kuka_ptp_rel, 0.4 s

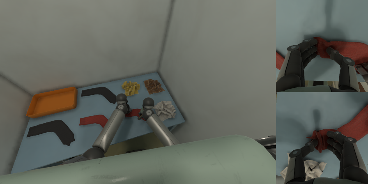R joints -1 0 -24 92 36 -90 -55, 435 -125 818, 2 1 -100, 74 67 2, 24, tips 0 -21 144, 23 21 146, 0 21 146, -23 22 146. L joints 11 -6 -28 76 25 -89 98, 488 46 818, 0 1 -100, 8 -100 -1, 26, tips 0 22 144, 23 -22 146, 0 -22 146, -23 -22 147. Torso joints 908. Base. Head -9 54. Camera 123 -11 1625, 58 -9 -81, -15 -99 0

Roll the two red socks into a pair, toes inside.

R: PTP_REL {A1 0.70, A2 -0.16, A3 -0.35, A4 -0.54, A5 0.02, A6 -0.21, A7 0.34}
R: GRIP(13.4)
R: SET_thumb({thumb_x 0.0, thumb_y 16.2, thumb_z -5.3})
R: SET_index({index_x 0.0, index_y -8.3, index_z -2.9})
R: SET_middle({middle_x 0.0, middle_y -6.7, middle_z -2.1})
R: SET_ring({ring_x 0.0, ring_y -7.7, ring_z -2.8})
L: PTP_REL {A1 0.31, A2 -0.29, A3 -0.40, A4 -0.40, A5 0.19, A6 -0.02, A7 0.26}
L: GRIP(12.6)
L: SET_thumb({thumb_x 0.0, thumb_y -16.6, thumb_z -4.7})
L: SET_index({index_x 0.0, index_y 7.4, index_z -2.2})
L: SET_middle({middle_x 0.0, middle_y 7.4, middle_z -2.2})
L: SET_ring({ring_x 0.0, ring_y 8.6, ring_z -2.3})
